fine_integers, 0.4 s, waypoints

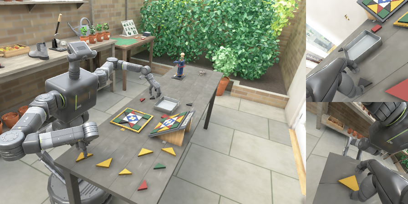R 312 -251 39, 0 0 -100, -90 43 0, 59, tips 15 10 124, 24 83 125, 6 84 125, -10 40 66, -21 39 60. L 349 566 37, 0 0 -100, -100 5 0, 43, tips 15 -17 124, 24 -76 126, 6 -76 125, -10 -41 66, -21 -39 59. Base. Camera 960 -853 823, -35 80 -48, 90 43 7
31182,-25093,3883,-16714,26590,-35,5874,1461,970,12402,2413,8315,12477,594,8374,12494,-993,3986,6622,-2112,3895,5956,34870,56551,3737,-21628,22727,12,4340,1456,-1729,12443,2390,-7565,12559,625,-7575,12506,-957,-4055,6642,-2132,-3904,5947,0,0,0

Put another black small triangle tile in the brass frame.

31164,-25102,3879,-16711,26587,-34,5906,1466,981,12404,2418,8334,12478,590,8381,12490,-997,3993,6618,-2086,3887,5962,33917,56945,1506,-21330,23026,-2,2793,1463,-2460,12446,2391,-6515,12561,623,-6706,12508,-964,-4059,6582,-2071,-3919,5886,5,17,0
